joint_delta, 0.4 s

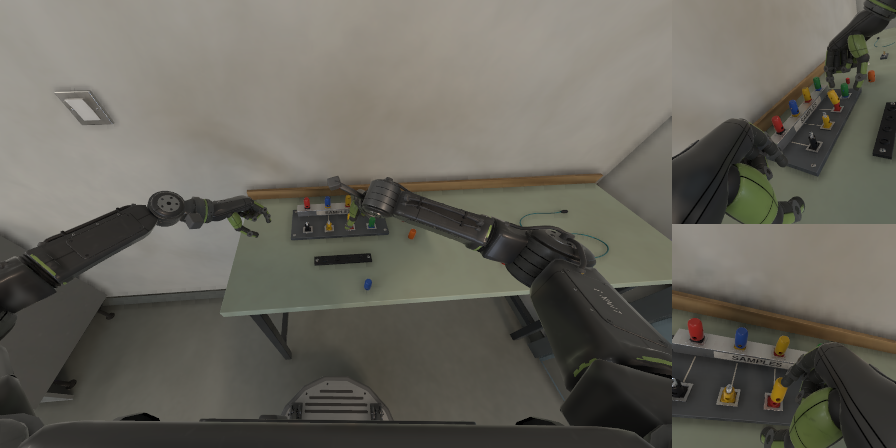R joints 66 28 -76 98 35 -73 90, 557 -37 91, 5 31 -95, 97 -23 -2, 31, tips 15 15 124, 15 79 126, 7 44 74, -10 39 64, -21 39 59. L joints 57 62 -71 91 121 -35 -32, 520 220 94, 0 -45 -89, -77 57 -29, 22, tips 15 -21 124, 15 -73 125, 6 -44 74, -10 -40 66, -21 -39 60. Torso joints 473. Base. Camera 102 2 579, 66 0 -75, 1 -100 0

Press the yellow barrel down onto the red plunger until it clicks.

R506504489514501496514499t500500500i500501500m500500500r500501501l500500501 L502500500500499499502500t500500500i500500500m500500500r500500499l500500500 T499 B500500500
